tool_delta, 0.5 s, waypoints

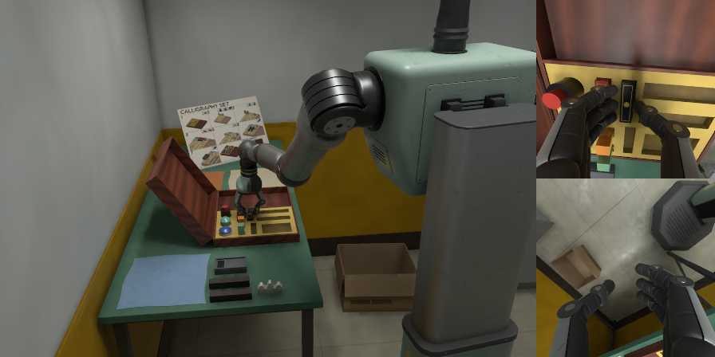R 506 701 1380, 0 100 0, -46 0 -89, 30, tips 0 -25 145, 23 23 147, 0 23 146, -23 23 146. L -100 802 1441, -5 100 -1, 100 5 5, 21, tips 0 20 145, 23 -20 147, 0 -18 147, -23 -19 147. Base. Camera 858, -2 42 91, 100 4 0

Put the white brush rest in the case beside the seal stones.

R500500500500500500499t500500500i500500499m500500500r500499499 L499500491500500500501t500500500i500501499m500499500r500500499
